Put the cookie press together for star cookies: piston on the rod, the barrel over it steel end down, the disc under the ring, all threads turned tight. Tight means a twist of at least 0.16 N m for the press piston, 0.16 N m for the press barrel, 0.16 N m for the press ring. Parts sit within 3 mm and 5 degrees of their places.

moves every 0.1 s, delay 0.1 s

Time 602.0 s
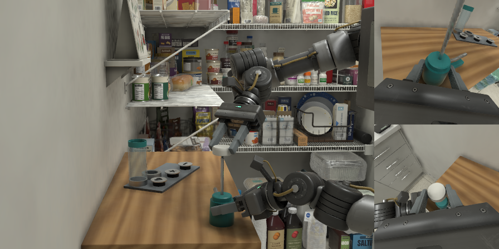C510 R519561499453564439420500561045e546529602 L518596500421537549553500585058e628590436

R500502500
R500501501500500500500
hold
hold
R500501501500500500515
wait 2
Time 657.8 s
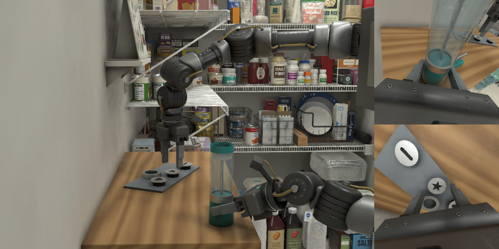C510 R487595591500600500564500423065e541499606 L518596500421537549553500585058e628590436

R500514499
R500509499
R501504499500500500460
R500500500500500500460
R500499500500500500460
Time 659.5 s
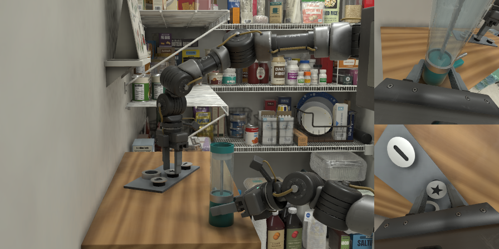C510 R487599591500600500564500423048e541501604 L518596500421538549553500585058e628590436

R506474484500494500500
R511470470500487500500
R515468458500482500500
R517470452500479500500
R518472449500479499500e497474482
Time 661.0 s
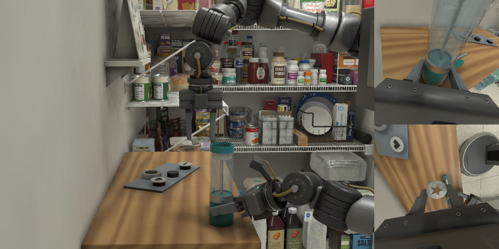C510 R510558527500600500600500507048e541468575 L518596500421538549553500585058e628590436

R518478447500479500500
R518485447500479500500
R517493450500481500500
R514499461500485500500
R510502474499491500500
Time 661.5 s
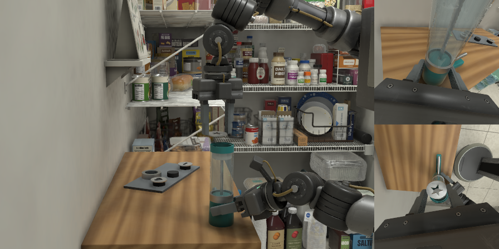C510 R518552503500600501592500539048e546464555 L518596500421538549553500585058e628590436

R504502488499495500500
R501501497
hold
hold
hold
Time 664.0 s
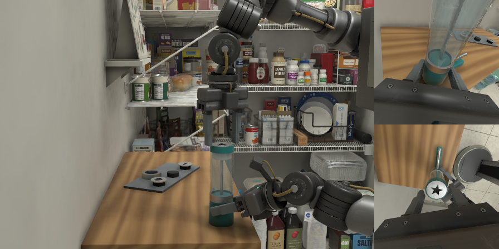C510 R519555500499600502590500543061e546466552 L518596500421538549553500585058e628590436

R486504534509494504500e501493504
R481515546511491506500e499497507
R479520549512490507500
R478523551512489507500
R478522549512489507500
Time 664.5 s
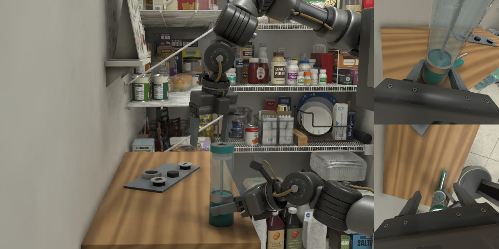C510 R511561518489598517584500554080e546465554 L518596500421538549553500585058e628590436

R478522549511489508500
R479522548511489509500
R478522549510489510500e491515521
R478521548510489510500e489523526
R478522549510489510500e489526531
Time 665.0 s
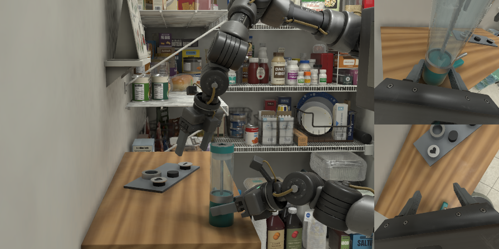C510 R499573544469590531571500570080e541472565 L518596500421538549553500585058e628590436

R478522548510489510500e491528533
R477521548509489511500e493526534
R478521546508489511500e494531537
R477521546508489511500e497534544
R478521546508489511500e500540550
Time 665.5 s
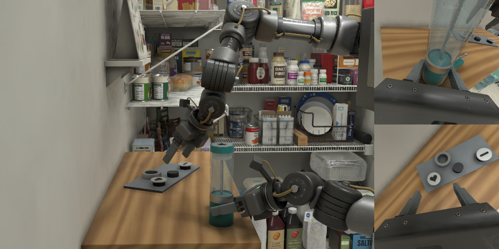C510 R488584567448578536557500582080e537487582 L518596500421538549553500585058e628590436

R478520544507490512500e504541552
R481518541506491511500e509539553
R485513531504493509500e510529543
R491508521503495506500e509520531
R495503509e505510516
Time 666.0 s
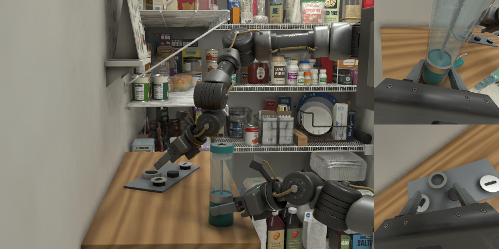C510 R479592584433565535545500589080e541503604 L518596500421538549553500585058e628590436

R498500502
hold
hold
hold
R497503502
R494506503
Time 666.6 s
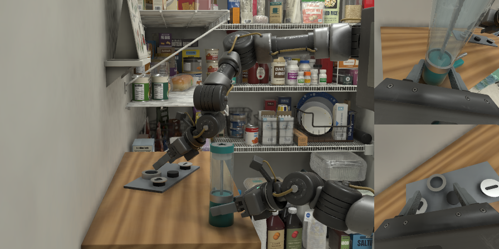C510 R479592585432565534545500590080e541504605 L518596500421538549553500585058e628590436

R489510506
R485513507e502512503
R483515508e503516505
R484515508
R487512507500499501500
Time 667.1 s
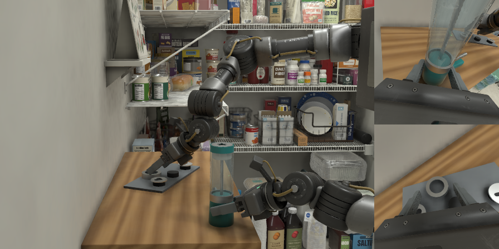C510 R472598588432565534545500589080e542510606 L518596500421538549553500585058e628590436

R491508505
R495504502
R499501501500500500460
R500500500500500500460
R501499500500500500460
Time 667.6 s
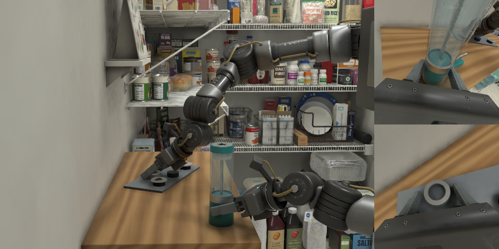C510 R469601590431564534544500590080e542511605 L518596500421538549553500585058e628590436

hold
R500499500500500500460
R500500500500500500490
R500500500500500500490
R500500500500500500490
R500499500
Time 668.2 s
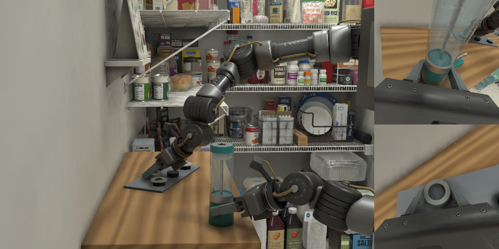C510 R469601590431564534544500590062e542511605 L518596500421538549553500585058e628590436

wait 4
R501493499
R502486497
R508476488500496500500
R515470478500491500500
R522468467500487500500
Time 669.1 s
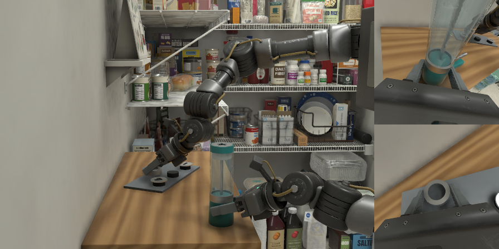C510 R471595587430564532541500591062e542505608 L518596500421538549553500585058e628590436

R526470460500485500500
R528473457500485500500e498479500
R529473456500484500500e498477496
R529473455500484500500
R529473456500484500500
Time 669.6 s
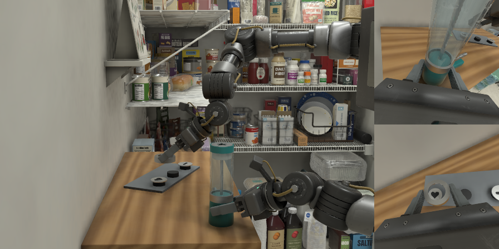C510 R482581570425564515520500598062e542497609 L518596500421538549553500585058e628590436

R529472456500484500500
R529473457500484500500
R530473456500484499500
R529473456500484500500e497477481
R530473456500484500500
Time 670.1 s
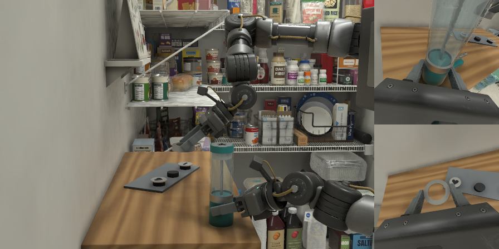C510 R498567547424564492490500600062e541485602 L518596500421538549553500585058e628590436

R530473457500484500500
R530473457500484500500
R530473457500484500500
R531476456500484500500
R531479455500484499500
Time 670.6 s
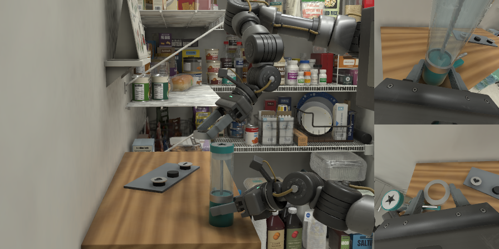C510 R513554526428564472464500593062e540475592 L518596500421538549553500585058e628590436

R532487455500485500500e500487470
R530494458500486500500e499494471
R523500468500490500500e499499475
R515501479500493500500
R508502490
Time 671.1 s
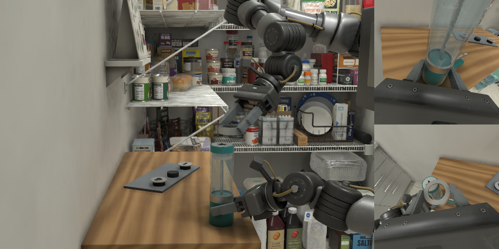C510 R526550507436564458444499583062e540472579 L518596500421538549553500585058e628590436

hold
hold
hold
R496500498
R491501494
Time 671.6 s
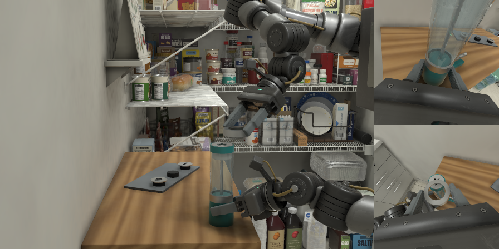C510 R527550505437564456443499582062e540472578 L518596500421538549553500585058e628590436

R483503489
R479504486
R481505487
R487506491
R494507496
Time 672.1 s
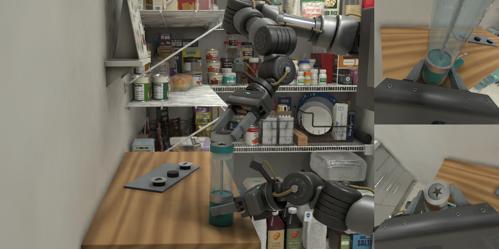C510 R519552499437564457443499582062e539479580 L518596500421538549553500585058e628590436

R498509499
R501510500
R501509500
R500506500
hold
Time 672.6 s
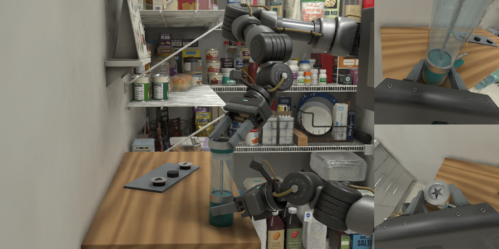C510 R518556499437564456443500582062e538483581 L518596500421538549553500585058e628590436

hold
R500503500500500499516
hold
hold
hold
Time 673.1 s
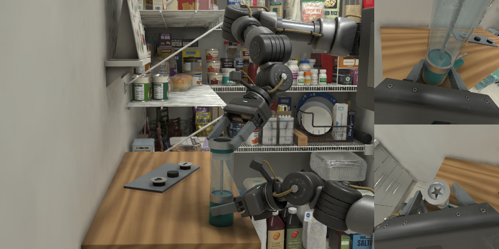C510 R518557499437564456443500582078e538484581 L518596500421538549553500585058e628590436

R501499500501500499500
R500501500506500492500
R500502500511497485500e503480493
R502503498517480482500e504478508
R505502497519462482500
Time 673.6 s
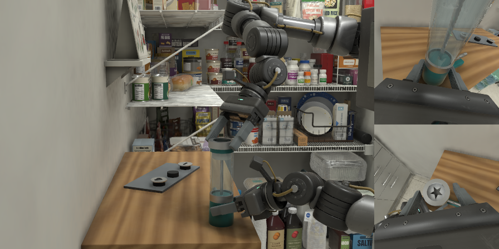C510 R518558499447576461440499580078e538480579 L518596500421538549553500585058e628590436

R505501499520450484500
R504500501522447487500
R503500501524446491500e507474456
R502500501526447495500
R500499502527447501500
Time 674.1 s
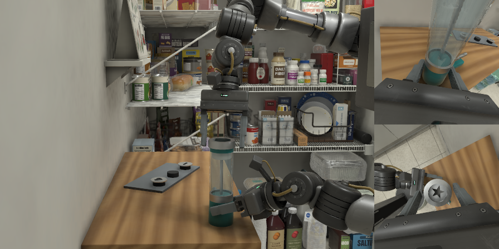C510 R520558499499597477400499500078e542468569 L518596500422538549553500585058e628590436

R499499503524448505500
R499499503515447505500
R499499503507447503500
R499500503502447501500e507491491
R500501502500450500500
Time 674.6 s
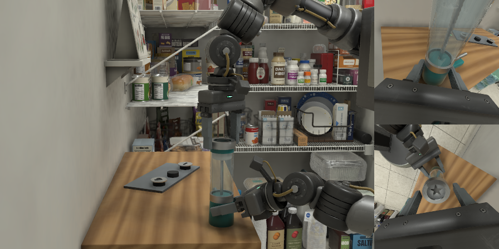C510 R519558500500600501438500422078e550460548 L518596500421538549553500585058e628590436

R501500500500467500500
R501499499500485500460
R501500499500497500460
R500500500500500500460
R500500501500501500460
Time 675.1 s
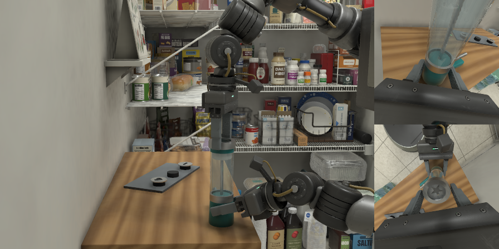C510 R519558499500600500464500407063e550459548 L518596500422538549553500585058e628590436

R500500501500501500490
R500500500500500500490
R500500500500504500490
R500500500500522500500
R500500500500543500500
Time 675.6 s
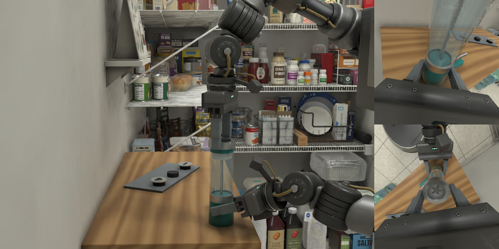C510 R519558500500600501454500411063e550459548 L518596500422538549553500585058e628590436

R500500500499557500500
R500500500499559501500
R501500500500559501500
R500500500500559501500
R500500500500560501500
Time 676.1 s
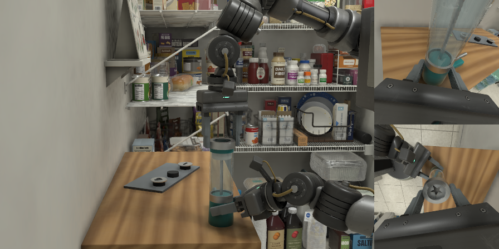C510 R519558500500600501401501488063e546466551 L518596500421537549553500585058e628590436

R500500500500560501500
R500500500500560501500
R499500500500560501500e498505502
R499500500500560501500e500500501
R499500500500559501500e500499500
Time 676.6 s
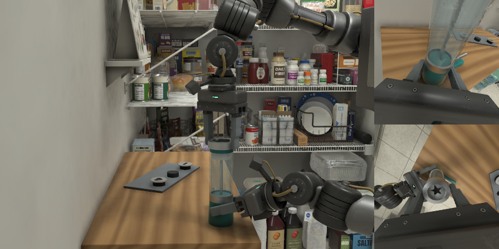C510 R519558500501600500437501578063e544471553 L518596500422538549553500585058e628590436

R500501500501559501500e500500501
R499501500501560501500e500501499
R500501500501560501500e501499499
R500501501501560501500e501499499
R500501501501559501500e500501499
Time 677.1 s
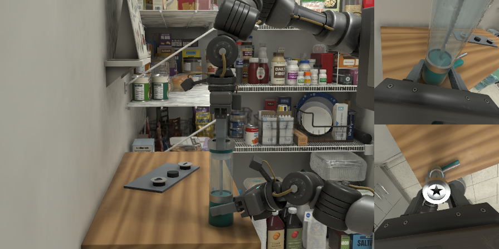C510 R519558499500600500532500595063e544471553 L518596500421537549553500585058e628590436

R500501501501559500500e501498499
R500501501500560500500
R500501501500560500500e500500500
R500501501500560500500e500500499
R500501501501559500500e501499498
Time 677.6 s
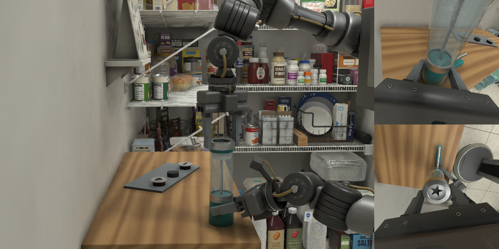C510 R519558499500600500594500533063e544471553 L518596500421537549553500585058e628590437

R500501501500560500500e500500499
R500501501500560500500e501497499
R500500501500560500500
R501501501500559500500e499502500
R500501501500560500500e499503501
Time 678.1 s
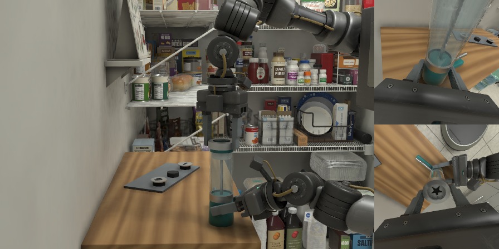C510 R519559499500600500572500430063e544471553 L518596500421537549553500585058e628590436

R500501501500556500500
R500500501500537500500
R500500501500517500500
hold
R501500500
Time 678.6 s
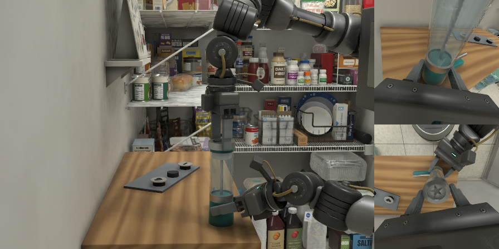C510 R519559500500600500526500403063e543473553 L518596500422537549553500585058e628590436

hold
R501500500500499500510
hold
hold
R500500500
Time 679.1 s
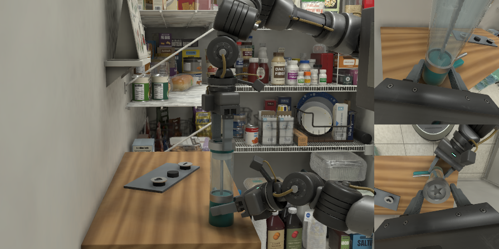C510 R519559500500600500526500403073e543473553 L518596500421537549553500585058e628590436

hold
hold
R501500500500488500500
R501500500500466500500
R500500500500447500500e505486496
R500500500500439500500
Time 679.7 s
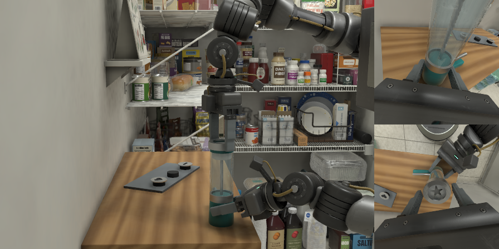C510 R519559500500600500544500410073e544472553 L518596500421537549553500585058e628590436

R500499500500438500500
R501499500500439500500
R500500501500438500500e508483494
R501500501500438500500
R501499501500438500500e506488495
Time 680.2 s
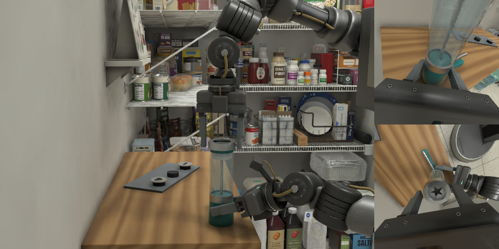C510 R519559500500600500600500502073e548463550 L518596500421537549553500585058e628590436

R500499500500438500500e502496498
R500500500500438500500e501499499
R500500500500438500500e500501500
R501500500500439500500e499501501
R500499500500438500500e499501501
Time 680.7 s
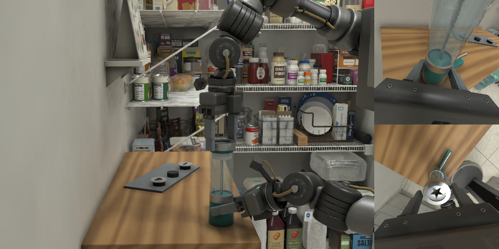C510 R519559500500600500549500587073e548462550 L518596500421537549553500585058e628590436

R500500500500438500500e500500500
R500500500500438500500e500500500
R501500500500439500500e500500501
R501500500500438500500
R500500501500450500500e501499500
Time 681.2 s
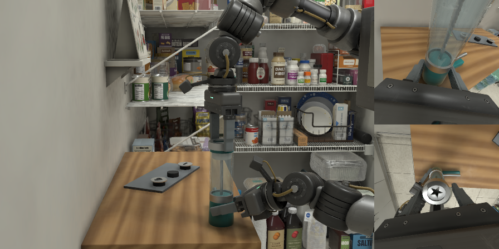C510 R519559499500600500449500586073e548462549 L518596500421537549553500585058e628590436

R500499500500473500500
hold
R500500500500499500500
R500500500500500500460
R501499500500500500460
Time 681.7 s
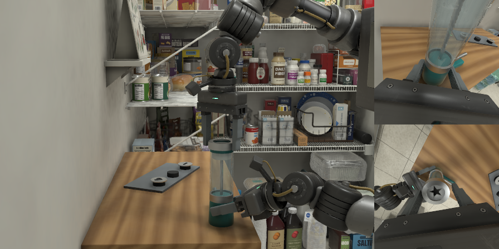C510 R519559500500600500423500564073e548462549 L518596500421538549553500585058e628590436

R501499500500500500460
hold
R500500500500500500490
R500500500500500500490
R500500500500512500490
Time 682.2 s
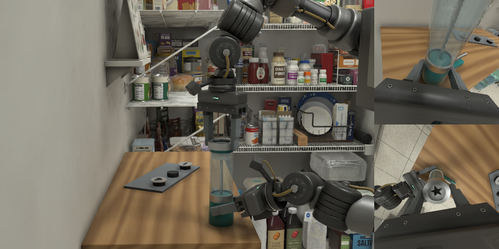C510 R519559499500600500423500564063e549462549 L518596500422538549553500585058e628590436

R500500500500532501500
R500500500500548501500
R500500500500555500500
R500500501500556500500
R500500501500556501500
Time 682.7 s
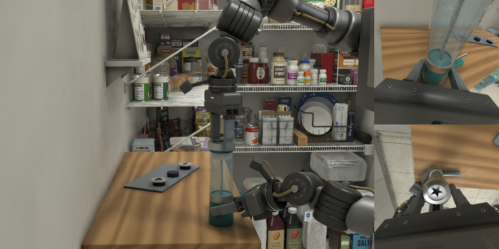C510 R519559499500600500485500599063e546467551 L518596500422538549553500585058e628590436

R500500500500556501500
R500500500500556500500e496510503
R500500500500556500500e499502502
R500500500500556501500e500499501
R500500500500556501500e499502503
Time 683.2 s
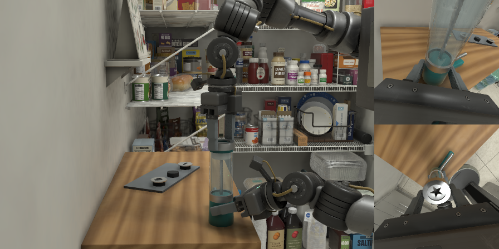C510 R519559500500600501565499576063e544471552 L518596500422537549553500585058e628590436

R500500500499556501500e499501501
R500500500499556501500e499501502
R500500500499556501500e500498501
R499500500500557501500e500500502
R499500501500556501500e500499501
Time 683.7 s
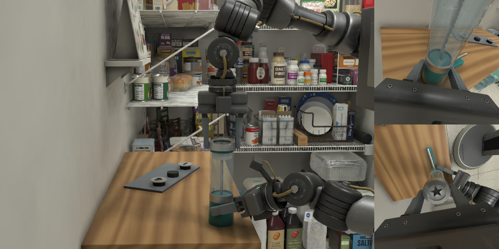C510 R519559499501600500598499483063e544471552 L518596500421537549553500585058e628590436

R499500501500556501500e500499501
R500500501500556501500e500499500
R500500501500556501500
R500500500500557501500
R499500501501545501500e498507501
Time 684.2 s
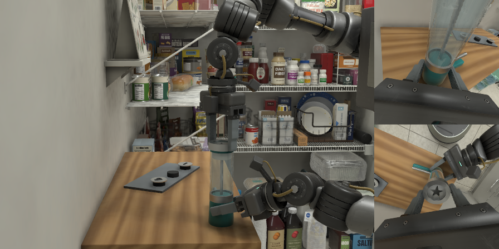C510 R519559499500600500543499410063e543474554 L518596500421537549553500585058e628590436

R500500501501525501500
hold
hold
hold
R500500500501500500511
hold
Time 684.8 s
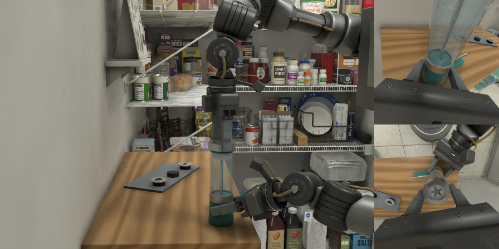C510 R519559500500600499523499403063e543474554 L518596500421537549553500585058e628590436

hold
hold
R500499500500496501500
R500499501500477500500e502493500
R500500501500455500500
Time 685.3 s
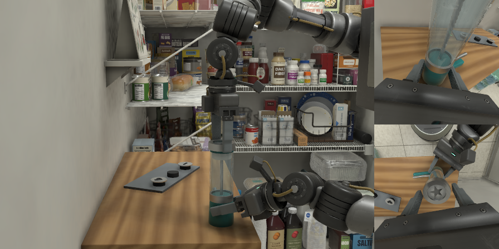C510 R519559499500600500524500403074e543474553 L518596500421537549553500585058e628590436

R501500500500441500500e506483496
R501500499500439500500
R501499500500438500500
R500500500500438500500
R500500501500438500500e507485494
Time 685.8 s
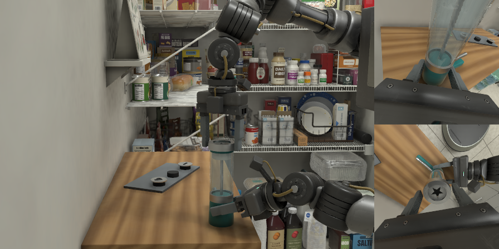C510 R519559500500600500595500468074e546466551 L518596500421537549553500585058e628590436

R500499500500438500500
R501499500500438500500e505491496
R501500500500439500500e501499499
R501500500500439500500e499502500
R500500501500439500500e500500500
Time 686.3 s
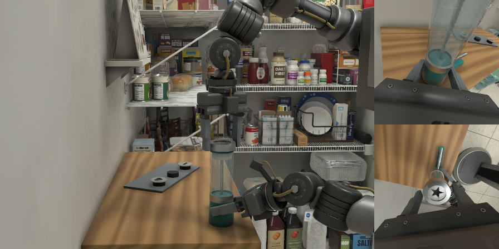C510 R519559499500600500575500566074e548463550 L518596500421537549553500585058e628590436

R500500501500439500500e500500500
R500499500500438500500e500500500
R500499499500438500500e500500499
R501500500500438500500e501498499
R501500501500439500500e500499500
